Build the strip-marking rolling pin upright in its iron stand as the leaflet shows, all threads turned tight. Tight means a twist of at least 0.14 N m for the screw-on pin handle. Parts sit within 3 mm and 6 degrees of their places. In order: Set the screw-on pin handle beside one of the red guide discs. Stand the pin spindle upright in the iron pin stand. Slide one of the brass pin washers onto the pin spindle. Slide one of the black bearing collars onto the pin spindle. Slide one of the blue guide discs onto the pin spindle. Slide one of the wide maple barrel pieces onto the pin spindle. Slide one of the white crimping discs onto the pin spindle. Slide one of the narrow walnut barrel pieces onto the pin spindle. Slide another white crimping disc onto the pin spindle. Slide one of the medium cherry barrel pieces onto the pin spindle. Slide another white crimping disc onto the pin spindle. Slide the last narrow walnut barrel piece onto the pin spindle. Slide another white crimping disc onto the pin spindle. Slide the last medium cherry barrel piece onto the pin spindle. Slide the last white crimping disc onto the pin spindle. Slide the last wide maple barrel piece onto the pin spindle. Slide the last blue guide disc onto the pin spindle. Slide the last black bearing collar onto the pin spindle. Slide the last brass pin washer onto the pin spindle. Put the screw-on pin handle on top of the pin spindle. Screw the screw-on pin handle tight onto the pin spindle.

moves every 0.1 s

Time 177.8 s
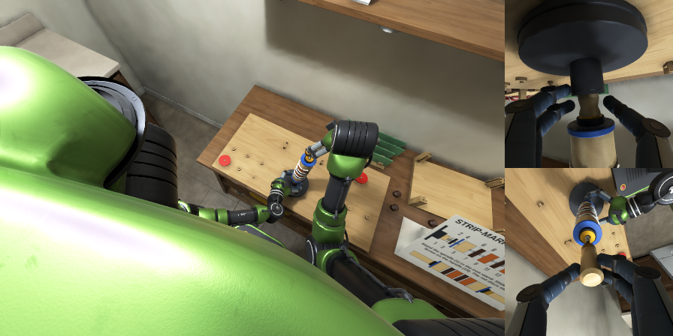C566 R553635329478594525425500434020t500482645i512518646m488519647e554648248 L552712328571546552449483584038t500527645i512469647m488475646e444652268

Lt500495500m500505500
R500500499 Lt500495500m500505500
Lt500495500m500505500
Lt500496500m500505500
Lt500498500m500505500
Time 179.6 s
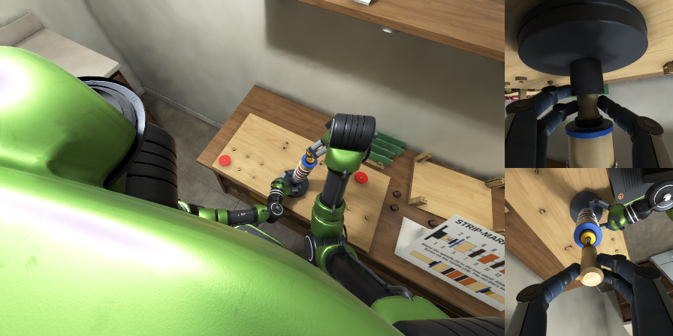C566 R554635328481596519425499434020t500482645i512519646m488519647e553647251 L552712328571547552449483585025t500518644i512471646m488482646e444652268

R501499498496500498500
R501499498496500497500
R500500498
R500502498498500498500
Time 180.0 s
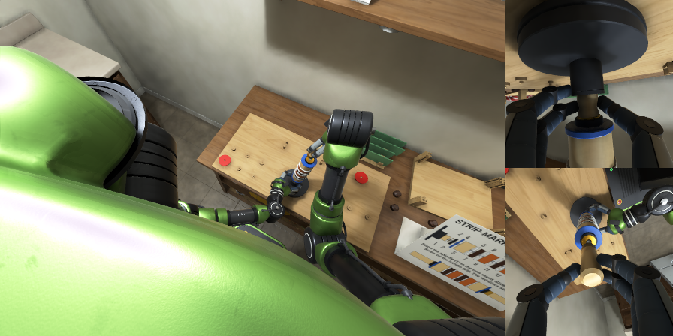C566 R554635328484598515425498434020t500482645i512519646m488519647e553646253 L552712328571547552449483585025t500518644i512471646m488482646e444652268

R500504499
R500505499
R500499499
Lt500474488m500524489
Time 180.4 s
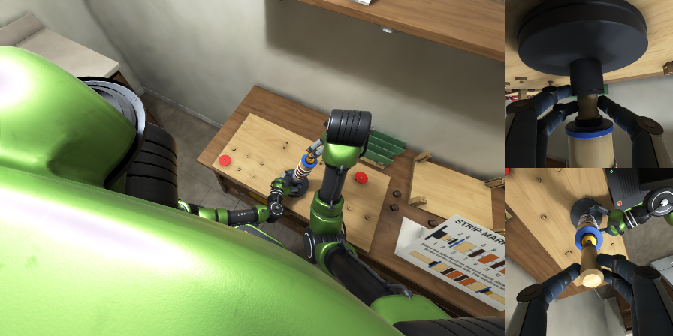C566 R554635328485598514425498434019t500482645i512518646m488519647e553646253 L552712328571546552449483584025t500518644i512471646m488482646e444652268

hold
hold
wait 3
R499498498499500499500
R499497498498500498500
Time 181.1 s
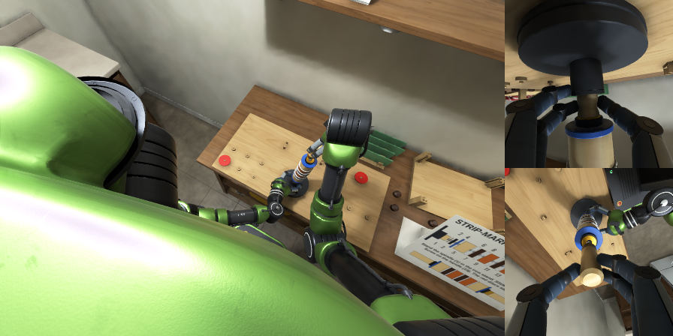C566 R554635328485598514425498434020t500482645i512519646m488519647e553646254 L552712328571547552449483584025t500518644i512471646m488482646e444652268

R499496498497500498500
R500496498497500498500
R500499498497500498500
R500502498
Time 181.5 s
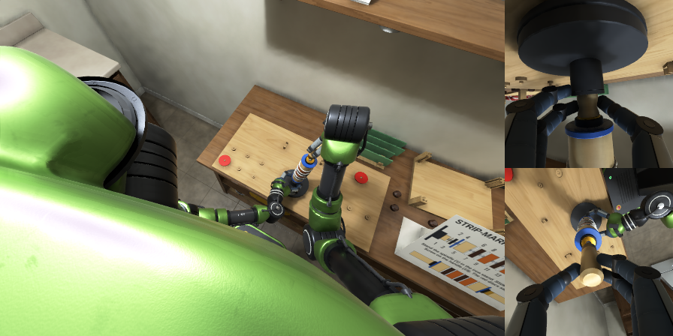C566 R554634328487599511425498434020t500482645i512519646m488519647e552645256 L552712328571547552449483585025t500518644i512471646m488482646e444652268

R500505498
R500506498
R500507498
R500506498
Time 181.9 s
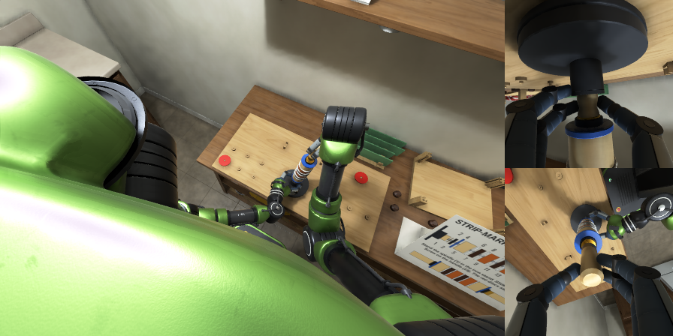C566 R554636328488599510425497434020t500482645i512519646m488519647e552646254 L552712328571547552449483584025t500518644i512471646m488482646e444652268

R500505499 Lt500475488m500525488
hold
hold
hold
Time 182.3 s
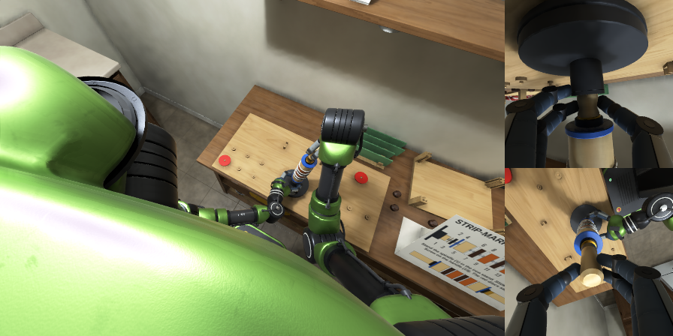C566 R554638328488599510425497434020t500482645i512519646m488519647e552646254 L552712328571547552449483584025t500518644i512471646m488482646e444652268

hold
hold
R501500498
hold
hold
R500500498
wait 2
R500500498501498499500t500505498i500495498m500496499
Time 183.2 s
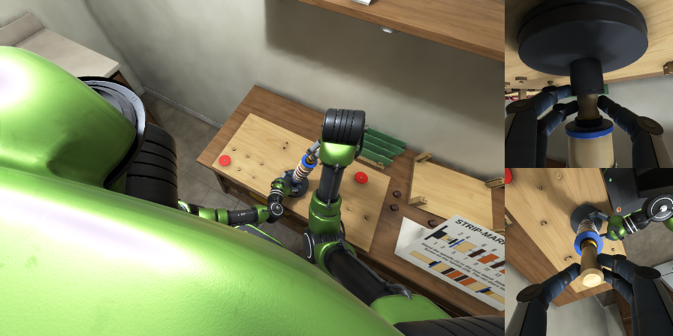C566 R555638327488599510425497434020t500482645i512519646m488519647e552646253 L552712328571547552449483584025t500518644i512471646m488482646e444652268

R500501498503494499500t500501500i500499500m500499500
R501502499507481504500t500499500i500501500m500501500
R501504499511467511500t500498500i500502500m500503500
R502505500512456517500t500497500i500504500m500504500
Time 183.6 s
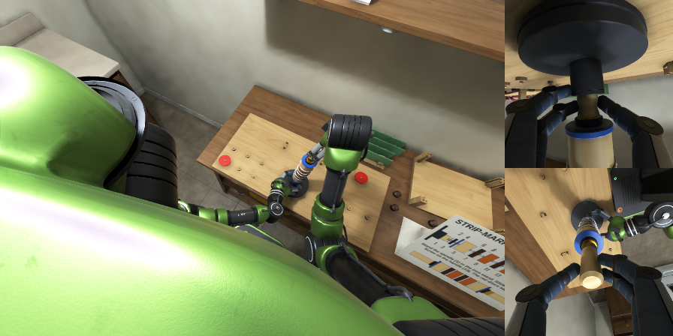C566 R555638327485598512433499426022t500481645i512520646m488520647e554648249 L552712328571547552449483585025t500518644i512471646m488482646e445652268

R502505500512451521500t500501500i500499500m500498499
R502503501510451524500t500505499i500496500m500494499
R502502501507454525500t500508498i500493499m500491498
R502501501505466519500t500508497i500493498
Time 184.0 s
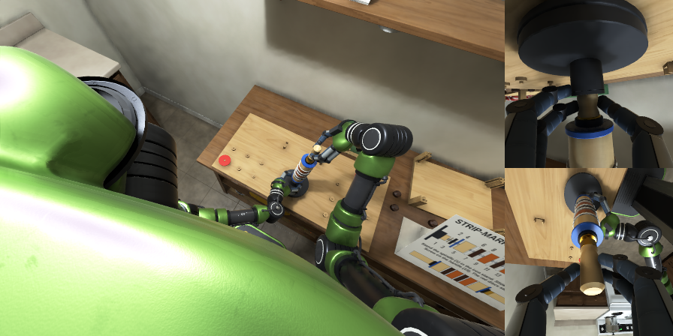C566 R554640328454589505486499401021t500481645i512520647m488519647e562649247 L552712328571547552449483584025t500518644i512471646m488482646e444652268

R501500500503483511500i500493498m500493498
R500500497502514504500m500494498
R499500495500543501500i500492498
R498500493500563500500
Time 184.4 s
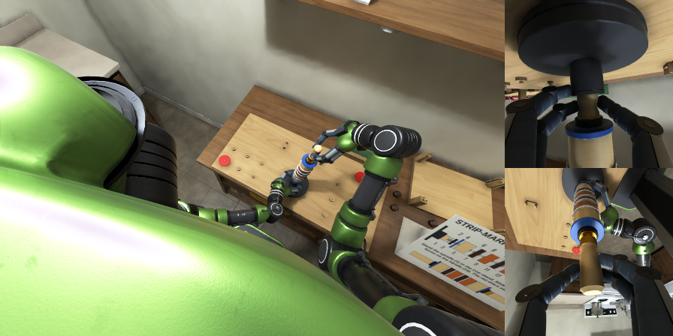C566 R554640328447584508484499401020t500482645i512520646m488518646e562649243 L551712328571547552449483585025t500518644i512471646m488482646e444652268

R497499493501572500500
R497499493501574499500
R497499495502575499500
R496499496501576499500
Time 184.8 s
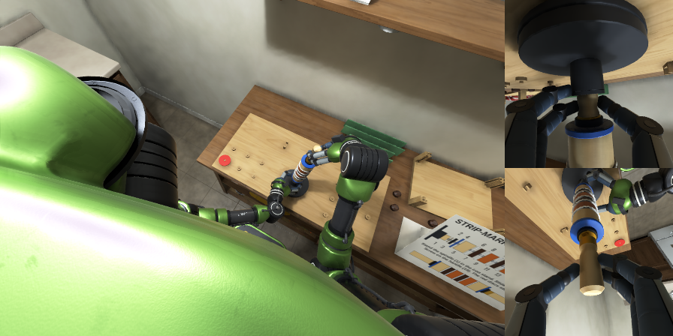C566 R554640327464584540424499434020t500481645i512520646m488518646e555653231 L552712329571547552449483584025t500518644i512471646m488482646e444652269

R495499497502576499500t500506499i500494499m500496499 Lt500475489m500526487
R496498497502558499500t500503499i500498499m500498499
R497498498502531498500t500499500i500501500m500501500
R500499499500493499500t500498500i500502500m500502500
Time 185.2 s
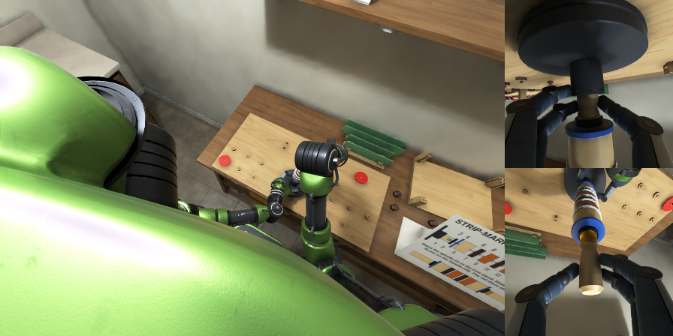C566 R554640327503584555400500506022t500480645i512520646m488519646e551652236 L552712328571547552449483585025t500518644i512471646m488482646e445652268

R503499500500461500500t500497500i500503500m500503500
R505500500500440500500t500497500i500504500m500504500
R505499501501430500500
R504498502501427500500t500498500i500502500m500504500
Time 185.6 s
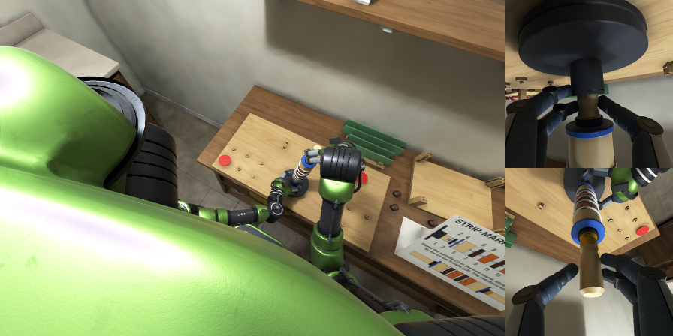C566 R554641327476585547410499455029t500477645i512524646m488522646e554653231 L552712329571547552449483584025t500519644i512472646m488482646e444652269

R503497504502425501500t500502500i500498500m500498500
R503497505502425501500t500504500i500489500m500495500
R502497505502426501500m500495500
R502496503502442501500t500504500i500501500m500495500
